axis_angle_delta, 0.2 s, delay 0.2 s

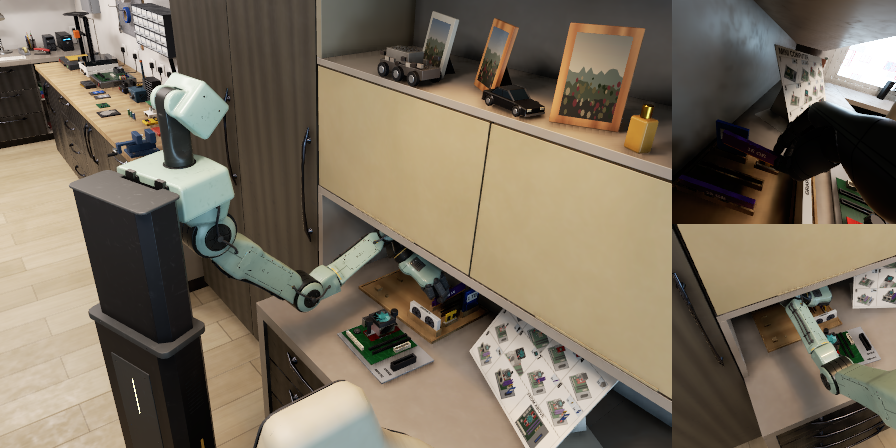R 701 -354 107, 29 -32 -90, -41 -90 18, 2, tips 19 46 149, 30 67 150, 7 67 150, -13 52 67. Base. Camera -702 -895 1148, 73 49 -47, 56 -83 1

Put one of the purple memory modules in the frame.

position: -7.3 1.7 2.1; rotation: -0.59 -0.78 -0.22 5.7; gripper: 0.0; thumb: 0.2 1.8 -0.6; index: -0.1 -0.8 -0.3; middle: 0.0 -0.7 -0.3; ring: 0.0 -0.1 0.1
base: 0.0 0.0 0.0
